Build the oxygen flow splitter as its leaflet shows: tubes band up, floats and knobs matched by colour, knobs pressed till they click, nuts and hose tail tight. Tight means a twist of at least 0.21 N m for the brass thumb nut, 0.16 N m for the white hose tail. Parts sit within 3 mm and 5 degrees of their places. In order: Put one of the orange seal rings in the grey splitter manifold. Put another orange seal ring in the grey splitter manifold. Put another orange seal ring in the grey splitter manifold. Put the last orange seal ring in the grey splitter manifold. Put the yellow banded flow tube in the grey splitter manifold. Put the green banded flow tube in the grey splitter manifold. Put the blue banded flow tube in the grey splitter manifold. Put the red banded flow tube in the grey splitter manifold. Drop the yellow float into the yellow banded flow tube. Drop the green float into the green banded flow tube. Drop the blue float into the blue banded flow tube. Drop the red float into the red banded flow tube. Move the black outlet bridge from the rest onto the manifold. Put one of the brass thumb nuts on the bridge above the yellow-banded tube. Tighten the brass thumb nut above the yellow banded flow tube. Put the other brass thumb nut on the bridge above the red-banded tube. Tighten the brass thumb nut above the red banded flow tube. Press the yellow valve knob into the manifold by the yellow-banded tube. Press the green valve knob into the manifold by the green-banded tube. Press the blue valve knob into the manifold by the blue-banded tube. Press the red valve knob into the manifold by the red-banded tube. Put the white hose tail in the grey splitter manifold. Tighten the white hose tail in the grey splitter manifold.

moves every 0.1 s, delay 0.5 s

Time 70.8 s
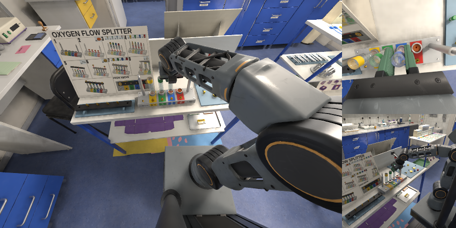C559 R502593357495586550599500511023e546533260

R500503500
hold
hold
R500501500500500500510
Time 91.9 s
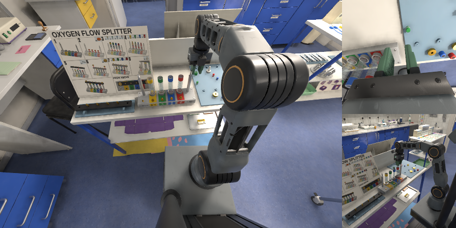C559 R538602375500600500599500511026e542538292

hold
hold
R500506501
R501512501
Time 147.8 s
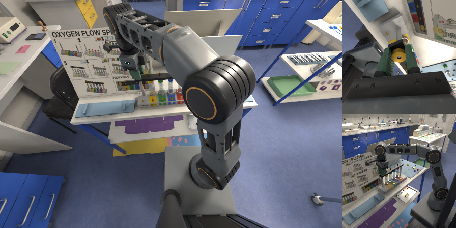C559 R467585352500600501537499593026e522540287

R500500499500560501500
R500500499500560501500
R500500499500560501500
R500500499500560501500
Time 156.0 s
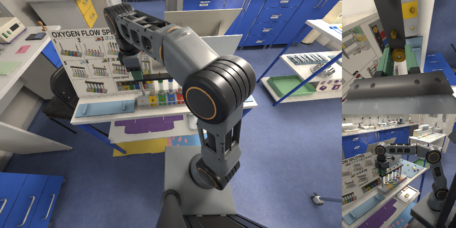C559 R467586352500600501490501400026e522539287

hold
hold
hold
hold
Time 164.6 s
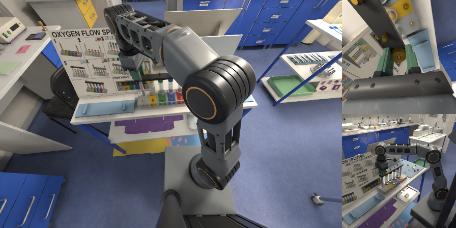C559 R467586352500600500481500402036e522539287

R509482501500494500500
R520484502500488500506
R535486503500483500500
R546489503500479500500
R553491504500478500500
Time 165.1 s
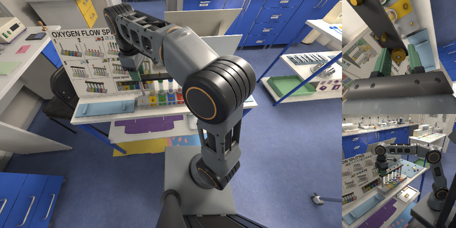C559 R467585351500600500480500402036e522539287

R554492504500478500500
R554493504500478499500
R554494504500478499500
R555497505500478499500
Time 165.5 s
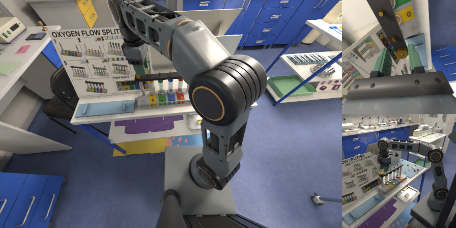C559 R478577352500600500500500400036e529537283

R555500505500478499500
R554504504500477499500
R554508504500477499500
R553514504500477499500
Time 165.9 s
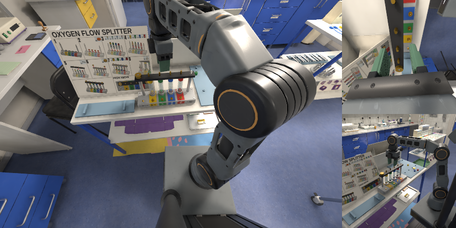C559 R497575353499600500528501404042e536535278

R552518504500477500500
R550522504500478500500
R549525505500478499500
R548528505500478499500
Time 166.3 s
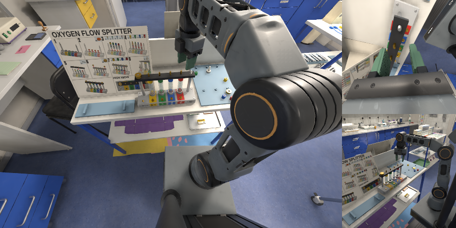C559 R520574355500600500558501418042e541534273

R548528504500478499500
R548528504500478499500
R547529504501479499500
R543530504501480499500
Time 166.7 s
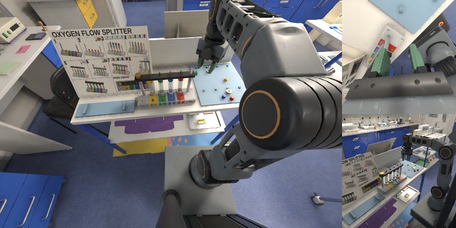C559 R542581356499600500581501442042e543534271

R538531503500482499500
R531532503500486499500
R525533502500490499500
R515527501500494499500
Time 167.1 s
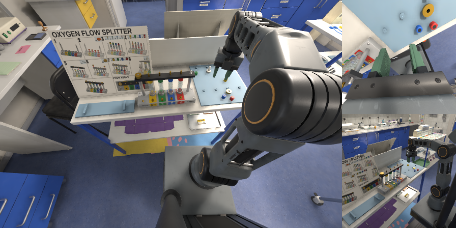C559 R565594358499600500597501474042e546534277

R506520501500497500500
R501510501
hold
R500500500
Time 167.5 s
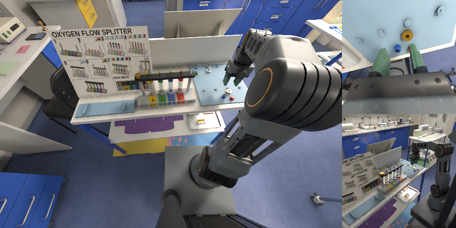C559 R578606359500600500600500496042e549535282

hold
R500501500
R500507500
R500513500
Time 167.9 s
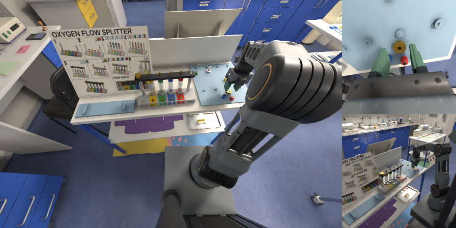C559 R582614359500600500600500502042e551537285

R501515500
R501512500
R500507500
hold
hold
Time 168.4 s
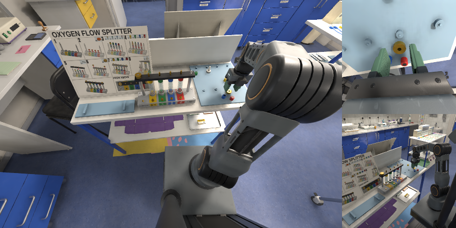C559 R582616359500600500600500502042e552537286

R500500500500500500480
hold
hold
hold
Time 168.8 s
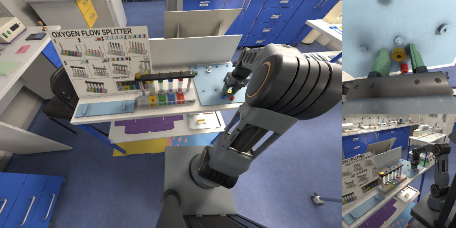C559 R583620359500600500600500502042e552537287

hold
hold
hold
R500500500500500500493
R500500500500500500504
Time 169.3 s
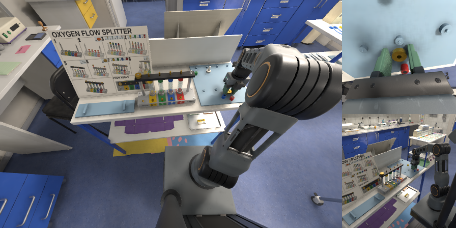C559 R583621359500600500600500502027e552537287

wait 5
R500493500
R499486500500499500500
R494479500500496500500
R486476499500492500500
R475471499500488500500
R467468499500485500500
R462466499500483500500
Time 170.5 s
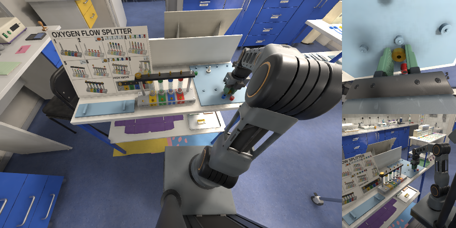C559 R583619359500600500600500502026e552537286

R460467499500483500500
R459468499500484501500
R459468499500484501500
R458469499500484501500
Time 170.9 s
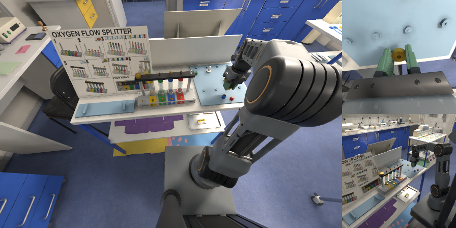C559 R577610359500600501599500513026e549536282

R457470499500484500500
R456473499500484500500
R455476499500484500500
R457483499500485501500
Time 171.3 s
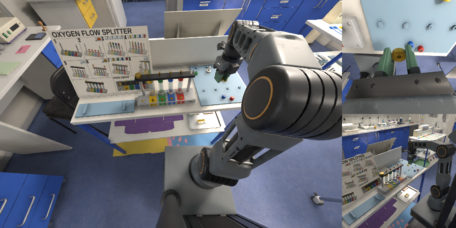C559 R560595359500600501593499536026e545534276

R463491499500487501500
R474499499500491501500
R484505500500495500500
R493505500
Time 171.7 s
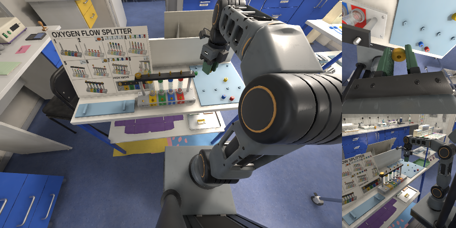C559 R542583358500600501582499557026e543534273

hold
R500500500
hold
hold
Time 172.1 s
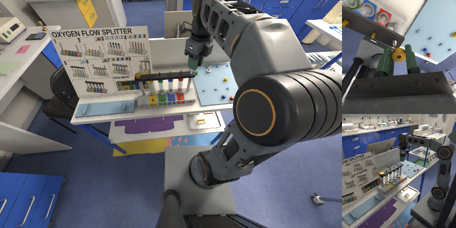C559 R527578358500600501570499571026e541534274

R500504500499500501500
R500508499
R500508499
R500505500
R500505500
